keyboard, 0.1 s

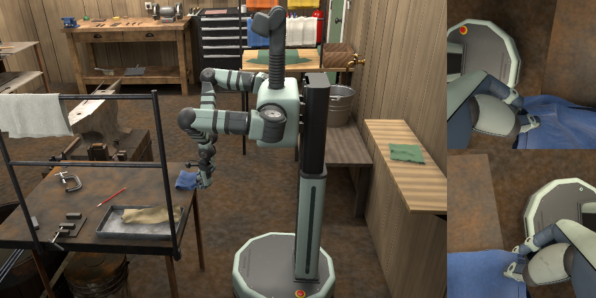R -155 992 1591, -65 69 -31, 63 72 29, 1, tips 13 29 106, 19 43 106, 2 42 106, -11 40 103. L -165 991 1490, -57 70 43, -55 -72 42, 0, tips 13 -29 106, 18 -42 106, 5 -42 106, -11 -38 102. Base. Camera 1724, -2 47 88, 100 4 0

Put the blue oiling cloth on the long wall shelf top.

R> a1 r4 x1 L> a1 r4 x1
